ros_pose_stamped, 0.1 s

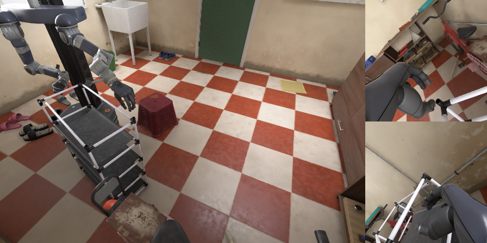R 281 162 716, 45 89 0, 89 -45 0, 34, tips 15 22 124, 23 71 126, 6 72 126, -10 40 66, -21 39 60. L 549 736 822, 10 22 -97, -41 -88 -24, 30, tips 15 -24 124, 24 -69 125, 6 -69 125, -10 -41 66, -21 -39 60. Base. Camera 1240 1101 1392, -74 -9 -67, -13 99 1
right_pose: {position: {x: 0.2813, y: 0.1624, z: 0.7165}, orientation: {x: -0.600, y: -0.371, z: -0.603, w: 0.371}}
right_gripper: {position: 0.0342}
right_thumb: {thumb_x: 0.0146, thumb_y: 0.0220, thumb_z: 0.1244}
right_index: {index_x: 0.0234, index_y: 0.0708, index_z: 0.1257}
right_middle: {middle_x: 0.0064, middle_y: 0.0715, middle_z: 0.1258}
right_ring: {ring_x: -0.0097, ring_y: 0.0400, ring_z: 0.0657}
right_little: {little_x: -0.0211, little_y: 0.0391, little_z: 0.0596}
left_pose: {position: {x: 0.5486, y: 0.7357, z: 0.8222}, orientation: {x: -0.969, y: 0.213, z: -0.027, w: 0.120}}
left_gripper: {position: 0.0300}
left_thumb: {thumb_x: 0.0146, thumb_y: -0.0241, thumb_z: 0.1239}
left_index: {index_x: 0.0240, index_y: -0.0690, index_z: 0.1249}
left_middle: {middle_x: 0.0058, middle_y: -0.0691, middle_z: 0.1254}
left_ring: {ring_x: -0.0098, ring_y: -0.0407, ring_z: 0.0657}
left_little: {little_x: -0.0211, little_y: -0.0394, little_z: 0.0599}
base: {forward: 0.0000, left: 0.0000, turn_left: 0.000}

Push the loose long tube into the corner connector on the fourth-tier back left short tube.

right_pose: {position: {x: 0.2810, y: 0.1626, z: 0.7165}, orientation: {x: -0.600, y: -0.372, z: -0.603, w: 0.371}}
right_thumb: {thumb_x: 0.0148, thumb_y: 0.0220, thumb_z: 0.1245}
right_middle: {middle_x: 0.0065, middle_y: 0.0716, middle_z: 0.1258}
right_ring: {ring_x: -0.0098, ring_y: 0.0402, ring_z: 0.0651}
right_little: {little_x: -0.0209, little_y: 0.0391, little_z: 0.0588}
left_pose: {position: {x: 0.5480, y: 0.7362, z: 0.8223}, orientation: {x: -0.969, y: 0.212, z: -0.027, w: 0.120}}
left_thumb: {thumb_x: 0.0148, thumb_y: -0.0241, thumb_z: 0.1239}
left_index: {index_x: 0.0239, index_y: -0.0690, index_z: 0.1249}
left_middle: {middle_x: 0.0057, middle_y: -0.0696, middle_z: 0.1253}
left_ring: {ring_x: -0.0098, ring_y: -0.0406, ring_z: 0.0652}
left_little: {little_x: -0.0217, little_y: -0.0395, little_z: 0.0595}
base: {forward: 0.0487, left: -0.0217, turn_left: -0.071}
